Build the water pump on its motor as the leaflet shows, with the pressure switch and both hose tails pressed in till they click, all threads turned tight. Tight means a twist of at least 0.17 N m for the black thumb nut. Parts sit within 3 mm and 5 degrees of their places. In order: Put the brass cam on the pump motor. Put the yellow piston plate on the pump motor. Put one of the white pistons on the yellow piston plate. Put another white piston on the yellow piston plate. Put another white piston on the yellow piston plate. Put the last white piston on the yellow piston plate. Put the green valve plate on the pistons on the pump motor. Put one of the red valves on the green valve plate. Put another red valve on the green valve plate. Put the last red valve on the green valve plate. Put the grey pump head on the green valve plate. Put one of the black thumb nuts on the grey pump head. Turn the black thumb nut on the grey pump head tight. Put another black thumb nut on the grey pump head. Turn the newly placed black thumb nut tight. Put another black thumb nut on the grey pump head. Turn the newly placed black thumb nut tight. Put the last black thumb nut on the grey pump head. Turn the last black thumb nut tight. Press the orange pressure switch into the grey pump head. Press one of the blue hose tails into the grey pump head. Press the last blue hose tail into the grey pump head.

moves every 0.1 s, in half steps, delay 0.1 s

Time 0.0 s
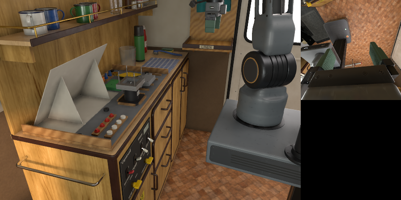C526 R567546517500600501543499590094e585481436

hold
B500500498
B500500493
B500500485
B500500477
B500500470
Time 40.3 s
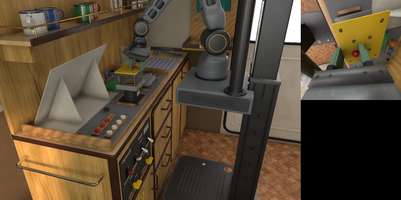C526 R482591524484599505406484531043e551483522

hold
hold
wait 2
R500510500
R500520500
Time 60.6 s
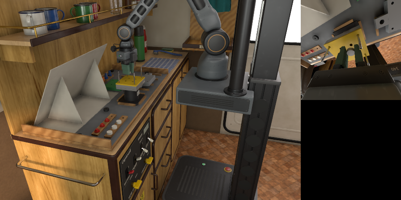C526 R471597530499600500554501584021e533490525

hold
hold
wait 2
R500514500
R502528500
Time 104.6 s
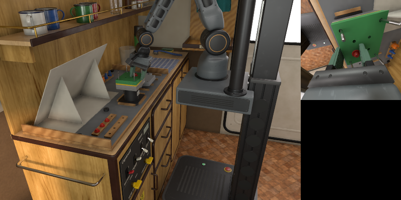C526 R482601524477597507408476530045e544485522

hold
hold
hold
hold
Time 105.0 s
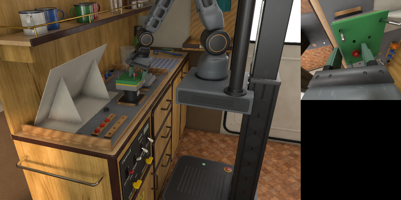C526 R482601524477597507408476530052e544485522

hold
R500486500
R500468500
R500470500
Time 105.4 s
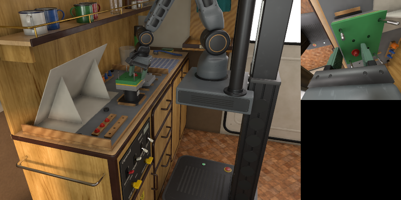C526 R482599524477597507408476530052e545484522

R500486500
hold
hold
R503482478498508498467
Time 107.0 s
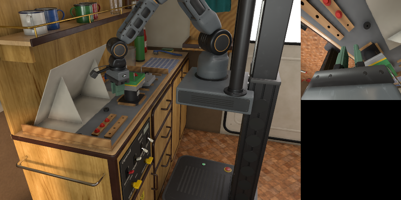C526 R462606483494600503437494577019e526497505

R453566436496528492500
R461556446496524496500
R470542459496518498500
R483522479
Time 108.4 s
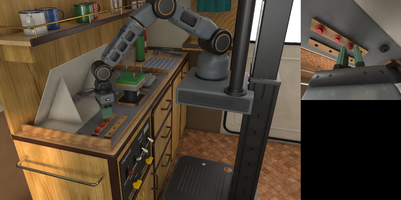C526 R452624468499600500454500589019e510518495

hold
R500504500
hold
hold
R500500500500500500490
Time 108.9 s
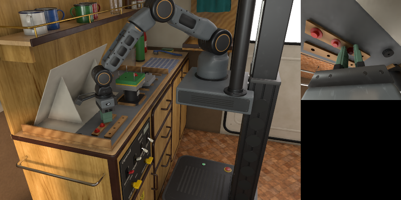C526 R452627468499600500454500589019e509520494

hold
hold
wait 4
R500498502500500500497
hold
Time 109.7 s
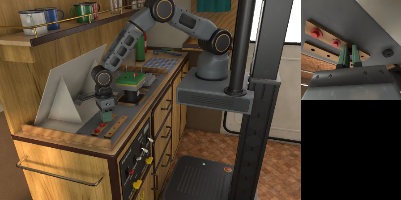C526 R452627468499600500454500589011e509521494

R500488500
R502472504500502500500
R511452524500508500500
R520440545500514500500
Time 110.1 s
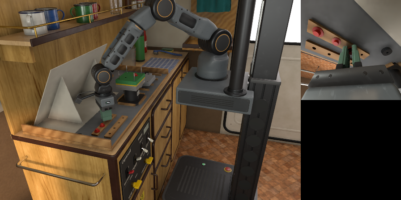C526 R452625469499600500455500589011e510518495

R529436565500518500500
R536438576500522498500
R538440582500524498500
R538440584500526500500
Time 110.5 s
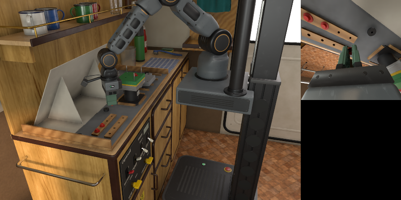C526 R458612481499600500467500594011e517505503

R536440584502526500500
R534444587502524498500
R530452593500522498500
R526460597500522500500
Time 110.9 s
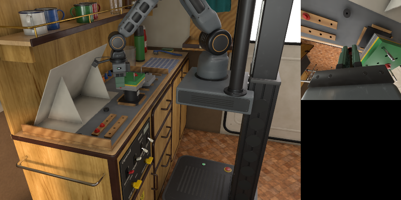C526 R466599499499600500485500599011e528494513

R521470601500522500500
R513480602502520498500
R506490590502516498500
R503496568502510500500
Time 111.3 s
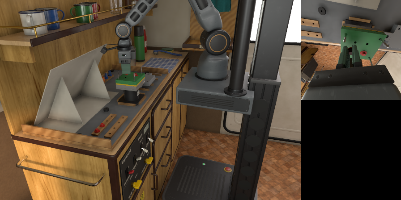C526 R470592521499600499500501600011e536488522

R502498538
R501500514500502500500
hold
hold
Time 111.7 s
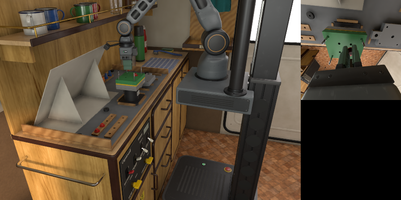C526 R471592530499600500505500600011e537488525

hold
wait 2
R500514500
R500528500
R500530500
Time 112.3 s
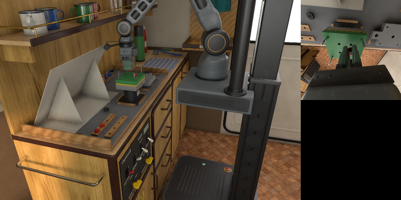C526 R471593530499600500505500600011e536489525

R500520500
R500514500
R500512500
hold
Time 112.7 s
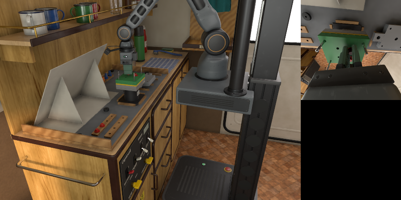C526 R471598530499600500505500600011e533490525

R500502500
hold
hold
R500500502500500500508
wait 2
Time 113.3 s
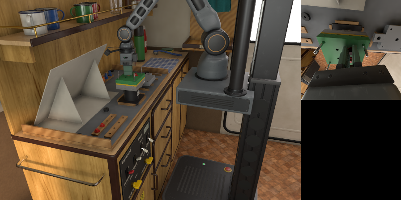C526 R471599530499600500505500600011e532490525

hold
hold
hold
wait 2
R500492500
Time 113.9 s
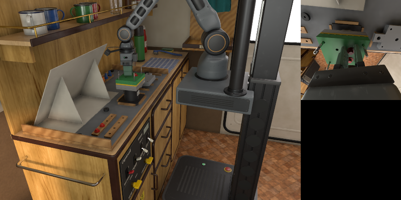C526 R471599530499600500505500600019e532490525

R500478500
R499472482500496500500
R500476452500492500500
R496488422500488500500
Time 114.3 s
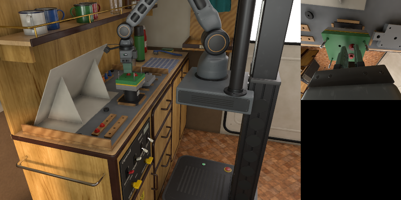C526 R471594528499600500504500600019e535489525

R496502406500484500500
R491516400500480500500
R483524401500480500500
R476532405500482500500
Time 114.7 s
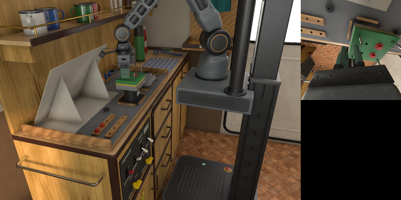C526 R469595507499600500491500600019e534490518

R470538409500480500500
R466544411498480500500
R462546414498480500500
R460548416500480500500
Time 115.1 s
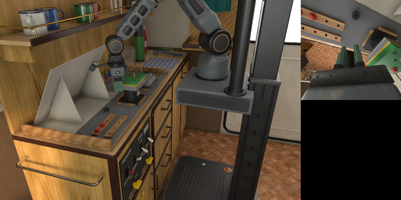C526 R463604488499600500477500597019e525497508

R460548416500480500500
R460548416498480500500
R460548418498480500500
R465544426498484502500
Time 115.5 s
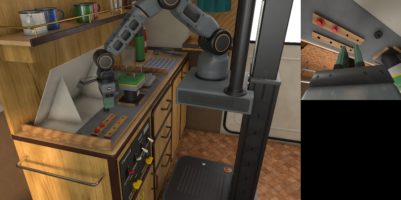C526 R454614470500600500463500593019e516509498

R471534439498486502500
R482522461500490500500
R491510484
hold
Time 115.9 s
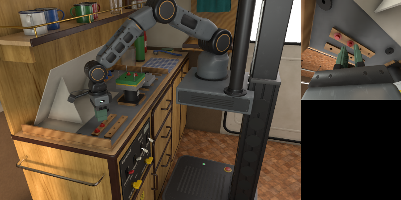C526 R449620458500600500455500589019e511521490

hold
R498500500
hold
hold
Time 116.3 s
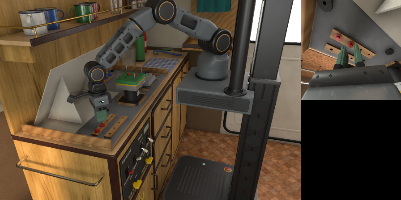C526 R448620458500600500455500589019e510522490

hold
R500518500
R500536498
R500538500
R500526500498500502500
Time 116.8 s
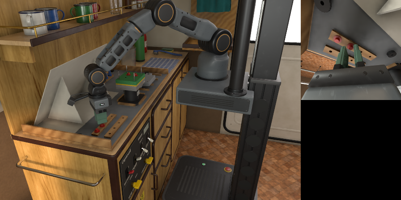C526 R448624458500600500455500589019e509524490

R500512500
R500504500500500500500
hold
hold
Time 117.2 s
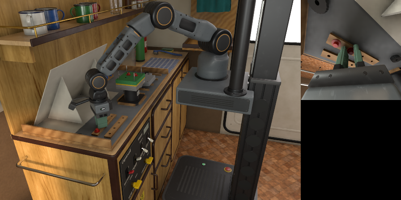C526 R448627458499600500455500589019e508526489

R500500500500500500490
hold
hold
hold
hold
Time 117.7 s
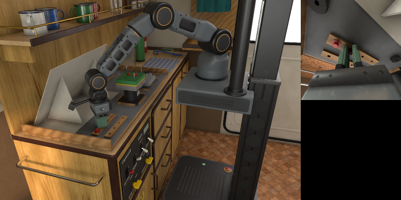C526 R448627458499600500455500589011e508526489

hold
R500498500500500500497
hold
R500498500
R500488500
